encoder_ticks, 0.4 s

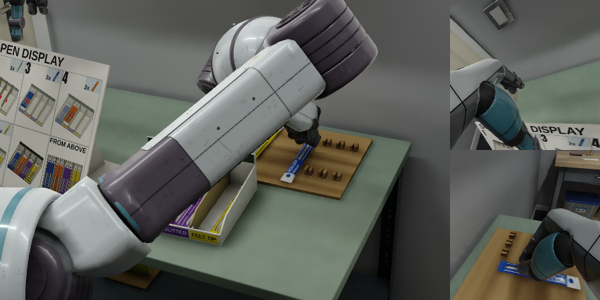R joints -8 131 25 104 71 -82 169, 774 -543 52, 46 -17 -87, -37 -93 -1, 0, tips 21 49 153, 25 66 155, 9 54 86. L joints 142 28 -73 96 72 -98 64, 783 6 321, 0 0 -100, -100 0 0, 119, tips 22 14 152, 30 -130 154, 6 -130 154. Torso joints 272. Base. Camera -589 -543 852, 85 10 -52, 9 -99 -5
1958,3534,2333,3233,2860,1120,3966,0,21,49,153,25,66,155,9,54,86,3667,2368,1215,3142,2867,933,2776,119,22,14,152,30,-130,154,6,-130,154,272,0,0,2048

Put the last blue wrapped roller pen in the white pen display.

1946,3539,2337,3221,2861,1126,3965,0,21,52,152,25,62,154,9,55,86,3667,2368,1215,3141,2867,933,2776,119,22,14,152,30,-130,154,6,-130,154,272,0,0,2048
